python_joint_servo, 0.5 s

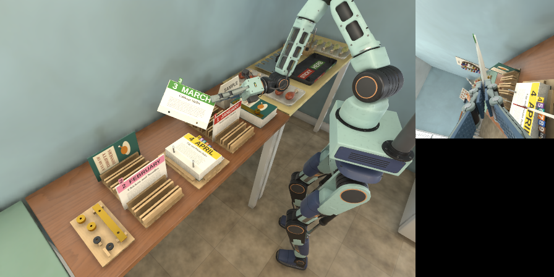R joints 44 48 33 135 119 64 43, 547 118 218, 74 67 -7, 37 -48 -79, 3. Torso joints 431. Base. Camera 317 851 744, 24 -68 -69, -94 -35 2
arm.servo_j([0.767, 0.839, 0.572, 2.361, 2.083, 1.123, 0.744])
arm.gripper.move(0.003)
torso.move(0.431)
base.move(0.000, 0.000, 0.000)

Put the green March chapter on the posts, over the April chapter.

arm.servo_j([0.605, 1.259, 0.640, 2.457, 2.423, 1.472, 0.465])
arm.gripper.move(0.000)
